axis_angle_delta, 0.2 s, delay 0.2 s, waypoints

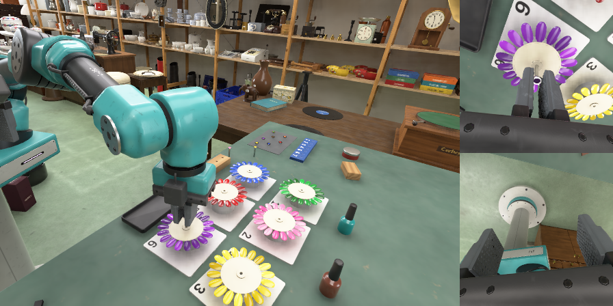R 503 -254 223, 0 0 -100, 0 -100 0, 94. L 770 -149 77, 0 1 -100, 100 -7 0, 11. Camera 890 -495 401, -12 88 -47, 98 17 7

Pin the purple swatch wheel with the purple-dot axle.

right position: 0.0 0.0 0.0
left position: 0.0 0.0 -1.4; gripper: 0.0
